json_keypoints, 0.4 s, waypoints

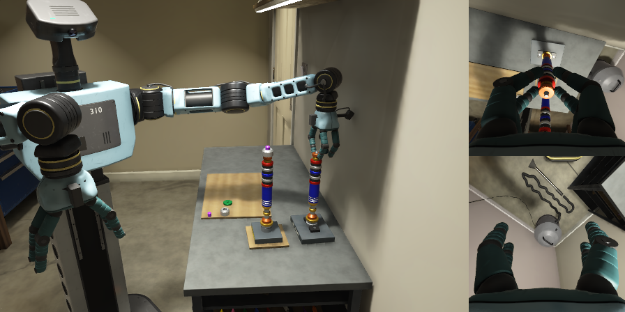R 530 -172 313, 0 0 -100, 0 100 0, 112, tips 19 -66 131, 19 66 131, -19 66 131, -19 -66 131. L 529 558 282, 0 0 -100, 88 -48 0, 12, tips 19 16 129, 19 -12 129, -19 -20 131, -19 19 131. Base. Camera 1081 -300 658, -70 62 -36, 67 74 -2
{"right": {"points": [530.0, -172.2, 432.5, 529.7, -238.1, 312.6, 529.7, -106.4, 312.5], "thumb": [18.6, -65.8, 131.2], "index": [18.6, 65.7, 131.2], "middle": [-18.6, 65.7, 131.2], "ring": [-18.6, -65.7, 131.2]}, "left": {"points": [528.5, 557.0, 402.0, 542.7, 549.8, 282.0, 514.7, 565.3, 282.0], "thumb": [18.6, 15.9, 129.3], "index": [18.6, -12.3, 128.7], "middle": [-18.6, -20.2, 130.7], "ring": [-18.6, 19.3, 130.5]}, "base": [0.0, 0.0, 0.000]}

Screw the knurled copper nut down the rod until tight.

{"right": {"points": [530.1, -172.3, 432.5, 529.8, -238.1, 312.4, 529.7, -106.4, 312.5]}, "left": {"points": [528.7, 557.0, 402.3, 552.1, 544.5, 282.3, 505.6, 570.2, 282.3], "thumb": [18.6, 24.6, 130.7], "index": [18.6, -25.2, 130.9], "middle": [-18.6, -25.3, 130.7], "ring": [-18.6, 25.2, 130.6]}, "base": [-0.1, -0.1, 0.000]}
